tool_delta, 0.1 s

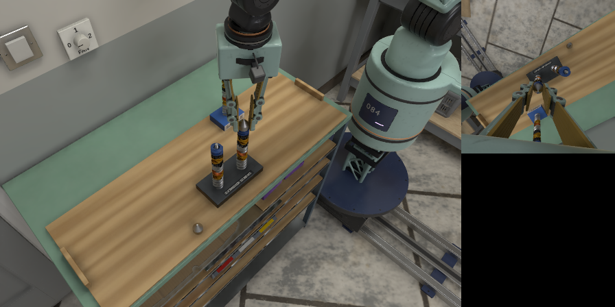R 35 633 576, 0 100 0, -100 0 -9, 27. Camera 858, 0 80 60, 100 0 0

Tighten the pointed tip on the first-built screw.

R500500500500499541474
